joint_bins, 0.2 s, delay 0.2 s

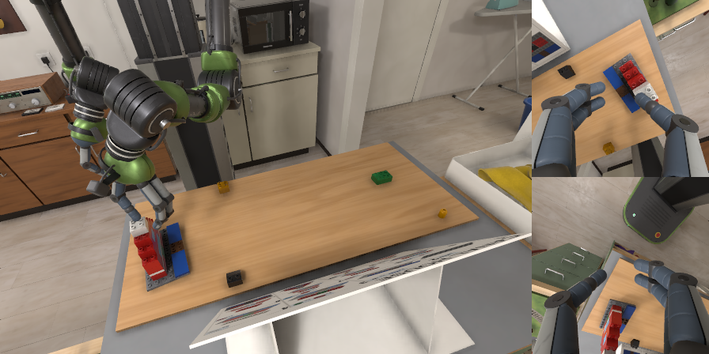R joints -33 -21 136 -41 -104 -112, 319 -154 139, 0 0 -100, -65 76 0, 37, tips 0 -28 146, 12 27 146, -12 27 146. L joints -16 21 95 41 -106 95, 567 8 174, 17 -4 -98, -39 -92 -3, 40, tips 0 29 145, 12 -29 146, -12 -28 146. Torso joints 728. Camera 941 230 547, -76 4 -64, 13 99 -9

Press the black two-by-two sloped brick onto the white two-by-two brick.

128 128 128 128 128 128 75 128 128 128 128 128 128 128 128 128 131 117 137 106 127 62 85 128 128 128 128 128 128 128 128 128 128
